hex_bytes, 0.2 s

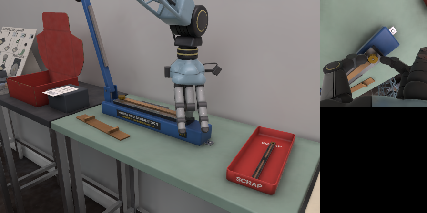R 77 311 760, 0 100 0, 9 0 -100, 31, tips 0 -28 157, 30 123 159, 0 26 160, -30 119 162. Base. Camera 382, 0 35 94, 100 0 0

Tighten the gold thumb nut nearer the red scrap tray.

8018017F5800800849DA980081A8008008008008007E6800800800800800800800
